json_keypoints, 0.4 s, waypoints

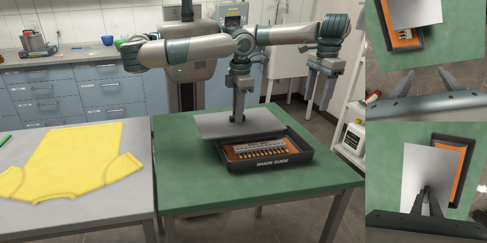R 607 61 114, 0 0 -100, 100 -4 0, 17. L 613 356 141, 0 -1 -100, -100 4 0, 80. Base. Camera 1315 -240 524, -87 13 -48, 17 98 -5
{"right": {"points": [607.0, 60.8, 234.5, 588.5, 61.8, 114.4, 625.9, 60.4, 114.5]}, "left": {"points": [613.0, 356.3, 261.0, 562.6, 357.6, 141.0, 663.0, 353.6, 140.9]}, "base": [0.0, 0.0, 0.000]}

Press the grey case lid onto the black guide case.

{"right": {"points": [660.4, 107.7, 231.3, 650.6, 108.3, 111.3, 670.6, 107.5, 111.3]}, "left": {"points": [613.1, 356.3, 260.9, 562.7, 357.7, 141.0, 663.1, 353.7, 140.9]}, "base": [-0.1, 0.0, 0.000]}
